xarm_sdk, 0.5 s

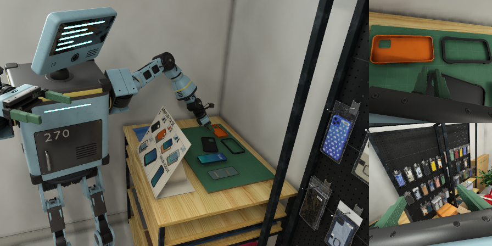R 450 -104 567, 74 67 -7, 67 -74 -3, 110. L 15 831 66, 25 54 -80, 91 -41 1, 15. Base. Camera 1180 -206 884, -73 52 -45, 55 83 6
right.set_servo_cartesian([450.5, -103.5, 567.3, -154.8, -85.7, 16.8])
right.set_gripper_position(850)
left.set_servo_cartesian([14.9, 831.4, 66.1, 179.3, -36.6, 66.4])
left.set_gripper_position(114)
base.move(0.0, 0.0, 0.0)

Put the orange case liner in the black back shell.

right.set_servo_cartesian([450.9, -103.2, 567.4, -154.6, -85.7, 16.7])
left.set_servo_cartesian([36.2, 881.4, 65.8, 179.4, -30.0, 76.3])
